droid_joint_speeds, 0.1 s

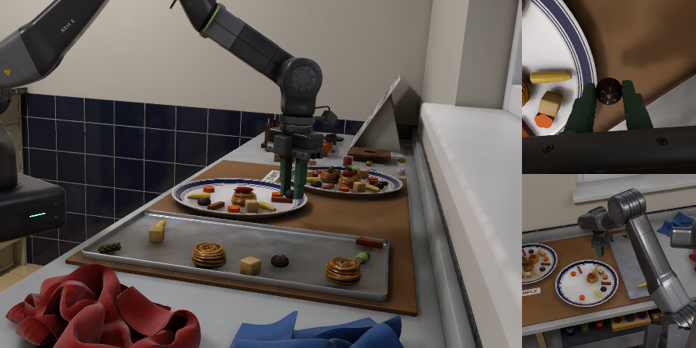R joints -47 55 65 -1 59 -33, 529 399 73, 1 0 -100, 98 -18 1, 26. Torso joints 476. Base. Camera 1138 -518 356, -59 78 -22, 79 61 6

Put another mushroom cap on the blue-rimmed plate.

[-0.44, -0.02, 0.14, -0.06, -0.12, 0.20, 0.77, 0.000, 0.000, 0.000, 0.00]
